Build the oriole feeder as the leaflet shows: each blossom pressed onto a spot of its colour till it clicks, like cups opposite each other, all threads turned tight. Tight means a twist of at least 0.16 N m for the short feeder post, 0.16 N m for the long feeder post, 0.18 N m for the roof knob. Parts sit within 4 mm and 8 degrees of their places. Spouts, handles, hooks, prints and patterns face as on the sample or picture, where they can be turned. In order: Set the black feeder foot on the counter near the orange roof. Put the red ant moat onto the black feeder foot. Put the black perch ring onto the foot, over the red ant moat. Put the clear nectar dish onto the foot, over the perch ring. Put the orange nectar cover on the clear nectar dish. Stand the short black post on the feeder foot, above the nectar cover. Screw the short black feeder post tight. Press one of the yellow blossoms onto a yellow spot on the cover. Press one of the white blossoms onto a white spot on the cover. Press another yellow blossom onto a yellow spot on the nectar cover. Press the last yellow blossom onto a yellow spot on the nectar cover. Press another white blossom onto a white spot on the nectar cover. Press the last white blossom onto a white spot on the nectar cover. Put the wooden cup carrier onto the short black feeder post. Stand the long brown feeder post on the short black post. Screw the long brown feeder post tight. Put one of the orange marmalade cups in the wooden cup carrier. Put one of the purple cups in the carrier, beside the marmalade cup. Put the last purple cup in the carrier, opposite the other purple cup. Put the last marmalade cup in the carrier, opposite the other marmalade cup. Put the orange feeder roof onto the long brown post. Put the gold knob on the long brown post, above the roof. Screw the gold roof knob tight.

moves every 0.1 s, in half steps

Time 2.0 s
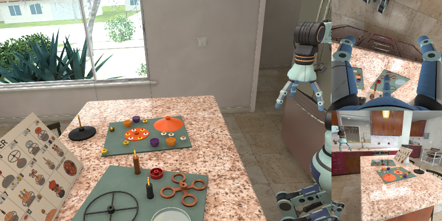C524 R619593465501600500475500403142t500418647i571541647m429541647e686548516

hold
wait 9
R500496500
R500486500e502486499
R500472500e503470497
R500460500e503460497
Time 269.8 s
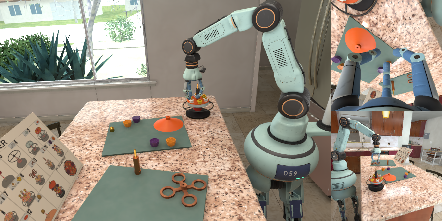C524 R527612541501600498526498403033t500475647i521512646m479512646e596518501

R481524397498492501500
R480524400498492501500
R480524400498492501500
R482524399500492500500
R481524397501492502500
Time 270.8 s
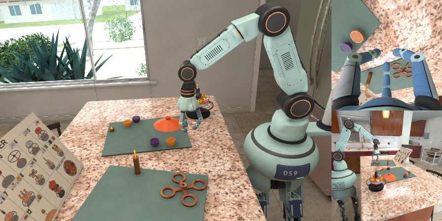C524 R516626485501600500539500408033t500475647i521512646m479512646e591520482

R482524399498492501500
R482524399498492501500
R481526397498492501500
R479526398498492501500
R480526400500492500500
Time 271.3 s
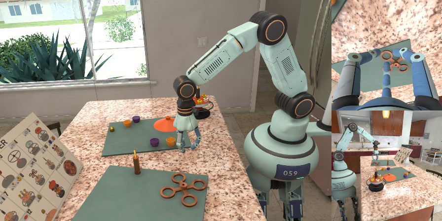C524 R512633457501600500546500411033t500475647i521512646m479512646e584525472

R480526402501492502500
R483528405499494502500
R485532417498494501500
R486536429498494501500
R491536455
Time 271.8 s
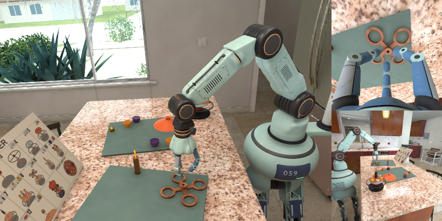C524 R507641433500600501552500415033t500475647i521512646m479512646e576535460

R496532480
R499518496
R501506502500500500500
hold
R500500500
hold
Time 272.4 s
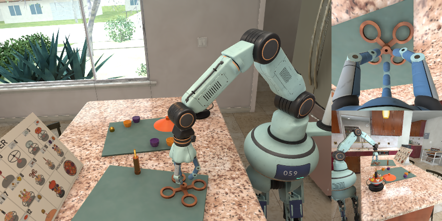C524 R507646430500600500552500415033t500475647i521512646m479512646e574537458

hold
hold
R498510501t500497500i503502500m497502500
R498522501
R498532501
R499536502
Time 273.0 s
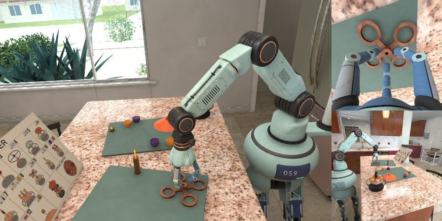C524 R506651430500600501552500415039t500472647i524514646m476514646e573539457

R499532502
R498522501
R500510500
hold
hold
hold
